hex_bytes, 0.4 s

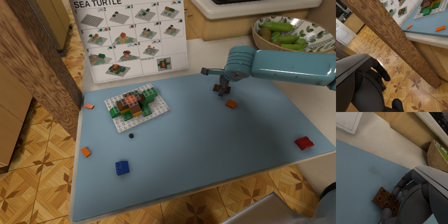R 213 450 465, 1 100 0, 36 0 93, 16, tips 17 23 107, 18 65 108, 6 43 69. L -470 336 45, 0 100 0, -2 0 -100, 26, tips 16 -18 106, 16 -76 108, 6 -44 74. Base. Head -24 52. Camera 471, 0 79 61, 100 0 0

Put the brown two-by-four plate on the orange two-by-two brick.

7F87FC711800800800FB080080080080080080080B8017D8800800800800800800B90800800800800800800800800800800800800800800
